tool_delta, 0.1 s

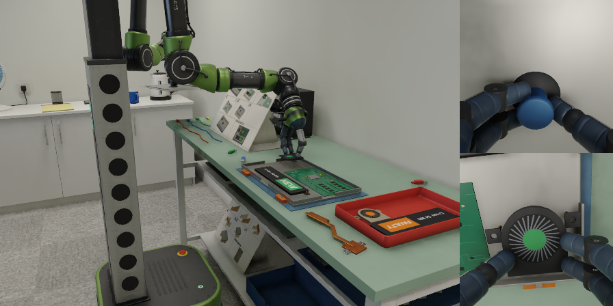R 208 366 1194, 1 100 1, -38 0 93, 39, tips 0 -27 145, 12 29 147, -12 29 147. L -284 209 1873, 0 100 0, -46 0 89, 11, tips 0 16 144, 12 -13 145, -12 -12 145. Base. Camera 423, 0 30 96, 100 1 0

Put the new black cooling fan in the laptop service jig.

R500500509500500499485t500527489i500477493m500477493 L500500499500500500489t500486495i500515493m500513494 B500500500
